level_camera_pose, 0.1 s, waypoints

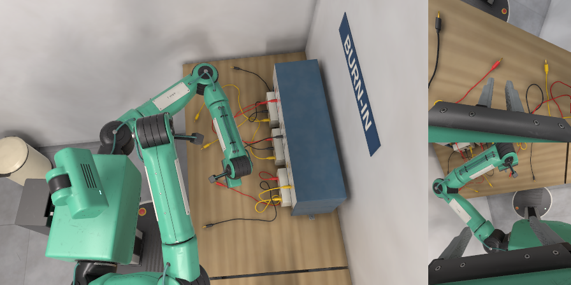R -194 961 404, -2 97 26, 6 26 -96, 110. L -66 1476 466, -28 95 13, -20 -20 96, 22. Base. Camera 1611, -7 92 39, 100 8 0
R451740351498597526506526404110 L484869367472595513480480596022 B500500500

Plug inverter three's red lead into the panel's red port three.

L479879368463592515526494596022
